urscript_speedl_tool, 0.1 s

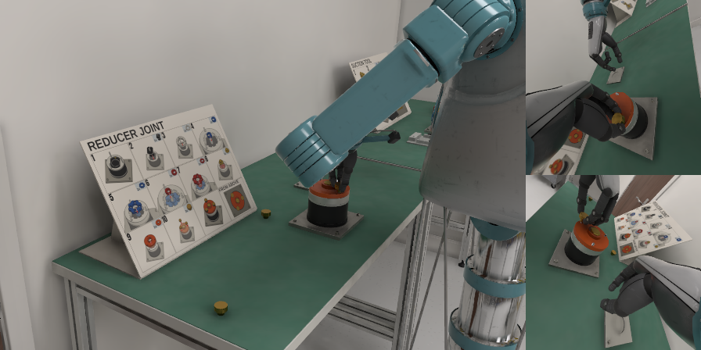R 227 485 1375, 0 100 0, -88 0 -47, 10, tips 16 29 124, 15 65 126, 7 43 74. L 197 467 1180, -1 100 -1, 23 0 -97, 17, tips 15 -30 124, 24 -63 125, 6 -62 125. Base. Camera 589, 1 36 93, 100 -3 0

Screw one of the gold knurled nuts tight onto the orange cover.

speedl(in_tool([0.000, 0.000, 0.000, 0.00, 0.00, 0.00]), a=5) # right
rq_move(227) # right
set_thumb([0.000, 0.000, 0.000]) # right
set_index([0.000, 0.000, 0.000]) # right
set_middle([0.000, 0.000, 0.000]) # right
speedl(in_tool([0.006, 0.008, 0.001, -0.02, -0.02, 1.80]), a=5) # left
rq_move(249) # left
set_thumb([0.000, 0.000, 0.000]) # left
set_index([0.000, 0.000, 0.000]) # left
set_middle([0.000, 0.000, 0.000]) # left
set_base([0.000, 0.000, 0.00])
